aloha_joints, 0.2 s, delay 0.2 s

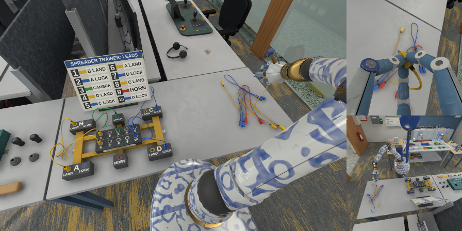R joints 90 28 41 102 38 33 9, 481 -385 1102, 73 -1 -68, -5 -100 -4, 6, tips 0 -7 144, 12 5 146, -12 5 146. Torso joints 569. Base. Camera 11 134 1584, 56 -13 -81, -23 -97 0
[1.574, 0.487, 0.721, 1.780, 0.664, 0.581, 0.155, 0.04, 0.000, -0.007, 0.144, 0.012, 0.005, 0.146, -0.012, 0.005, 0.146, 0.569, 0.000, 0.000, 0.000]

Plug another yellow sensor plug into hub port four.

[1.711, 0.386, 0.793, 1.741, 0.633, 0.782, -0.081, 0.00, 0.000, -0.006, 0.143, -0.006, 0.001, 0.136, 0.006, 0.001, 0.136, 0.570, 0.000, 0.000, 0.000]
